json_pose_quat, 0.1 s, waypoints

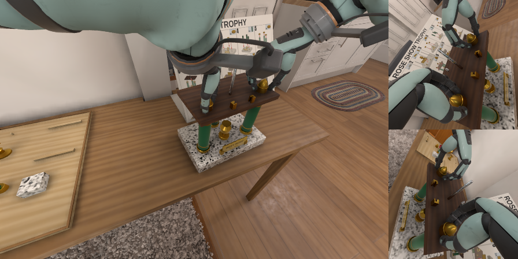R 621 -162 191, 1 -1 -100, 22 97 0, 21, tips 12 22 104, 20 56 105, 6 55 105. L 555 -28 191, 0 0 -100, -96 27 0, 23, tips 13 -21 104, 20 -56 105, 6 -56 105. Base. Head 0 21. Camera 319 -1 369, 67 0 -74, 0 -100 0
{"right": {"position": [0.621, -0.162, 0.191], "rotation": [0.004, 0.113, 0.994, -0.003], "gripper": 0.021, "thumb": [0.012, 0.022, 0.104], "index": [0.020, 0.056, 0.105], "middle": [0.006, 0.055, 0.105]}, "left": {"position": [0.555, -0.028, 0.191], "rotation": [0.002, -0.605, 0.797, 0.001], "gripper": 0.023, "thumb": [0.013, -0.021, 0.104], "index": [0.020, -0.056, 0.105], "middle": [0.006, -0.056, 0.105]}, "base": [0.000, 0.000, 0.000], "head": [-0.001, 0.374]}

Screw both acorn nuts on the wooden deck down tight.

{"right": {"rotation": [0.003, 0.275, 0.961, -0.003], "gripper": 0.006, "thumb": [0.013, 0.027, 0.103], "index": [0.020, 0.054, 0.104], "middle": [0.006, 0.052, 0.104]}, "left": {"position": [0.554, -0.029, 0.191], "rotation": [-0.002, -0.476, 0.879, 0.004], "gripper": 0.003, "thumb": [0.016, -0.054, 0.090], "index": [0.018, -0.041, 0.100], "middle": [0.005, -0.042, 0.099]}, "base": [0.000, -0.001, -0.001], "head": [0.008, 0.382]}
